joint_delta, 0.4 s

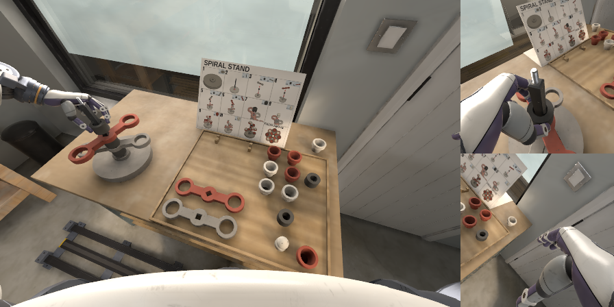R joints -48 68 96 130 95 -99 19, 304 -450 349, 0 0 -100, 100 0 0, 96, tips 15 -12 123, 21 106 124, 4 106 125, -13 107 122, -28 104 102. L joints 78 64 -75 56 129 -83 -40, 560 440 194, -31 -39 -87, -78 62 0, 40, tips 15 -19 124, 24 -74 126, 5 -74 125, -10 -43 56, -22 -42 51. Torso joints 689. Base. Head 0 52. Camera 125 0 593, 62 0 -79, 0 -100 0

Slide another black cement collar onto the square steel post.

R500500499500500501501500 L471495504492504517479485t503465489i498519496m500517495r500500500l501500500 B500500500
